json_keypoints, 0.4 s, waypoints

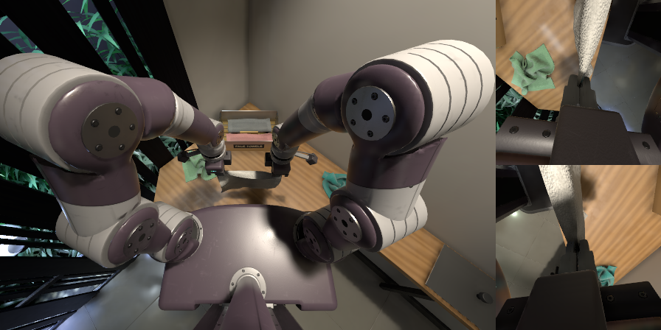R 276 -97 1070, 1 0 -100, 100 0 1, 6. L 274 96 1084, 1 0 -100, -100 0 -1, 5. Base. Head 0 63. Camera 4 0 1660, 45 0 -89, 0 -100 0
{"right": {"points": [274.7, -97.3, 1189.6, 263.1, -97.0, 1069.4, 289.4, -97.1, 1069.7]}, "left": {"points": [273.0, 96.3, 1203.5, 261.6, 96.3, 1083.4, 286.6, 96.2, 1083.7]}, "base": [0.0, 0.0, 0.000], "head": [0.003, 1.098]}

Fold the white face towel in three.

{"right": {"points": [270.7, -97.6, 1159.6, 257.5, -97.0, 1039.5, 285.0, -97.1, 1039.6]}, "left": {"points": [268.4, 96.4, 1173.5, 258.9, 96.3, 1053.5, 279.4, 96.2, 1053.6]}, "base": [0.6, 0.0, 0.000], "head": [0.018, 1.095]}
